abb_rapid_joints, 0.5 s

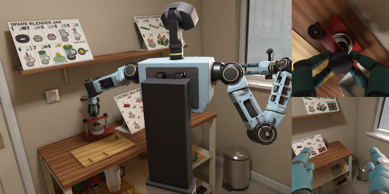R joints -13 22 66 143 -73 88 -111, 341 -315 1341, 76 62 -20, 62 -78 -9, 112, tips 19 -66 131, 19 66 131, -19 66 131, -19 -66 131. L joints -30 70 33 61 -106 83 -20, 269 709 1026, 0 0 -100, 95 32 0, 35, tips 19 26 131, 19 -25 131, -19 -25 131, -19 26 131. Torso joints 884. Base. Camera -948 -330 1588, 85 43 -29, 43 -90 -8
T_ROB_R: MoveAbsJ [-12.7,22.0,65.7,142.9,-73.0,87.7,-111.4], vmax, fine, tool0;
T_ROB_R: g_MoveTo 111.7;
T_ROB_R: Set_thumb [18.6,-65.9,131.2];
T_ROB_R: Set_index [18.6,65.7,131.2];
T_ROB_R: Set_middle [-18.6,65.7,131.2];
T_ROB_R: Set_ring [-18.6,-65.7,131.2];
T_ROB_L: MoveAbsJ [-29.9,69.9,33.3,61.0,-106.1,83.4,-19.8], vmax, fine, tool0;
T_ROB_L: g_MoveTo 34.6;
T_ROB_L: Set_thumb [18.9,25.7,130.6];
T_ROB_L: Set_index [18.6,-25.2,131.1];
T_ROB_L: Set_middle [-18.6,-25.2,130.9];
T_ROB_L: Set_ring [-18.6,25.7,131.1];
Set_torso [883.6];
Set_base [0.0,0.0,0.0];

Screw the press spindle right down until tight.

T_ROB_L: MoveAbsJ [-33.4,71.3,33.6,61.4,-103.2,81.3,-68.1], vmax, fine, tool0;
T_ROB_L: g_MoveTo 19.5;
T_ROB_L: Set_thumb [18.6,18.6,129.1];
T_ROB_L: Set_index [18.6,-13.2,127.2];
T_ROB_L: Set_middle [-18.6,-14.1,127.1];
T_ROB_L: Set_ring [-18.6,13.2,127.3];
Set_base [-0.1,0.0,0.0];
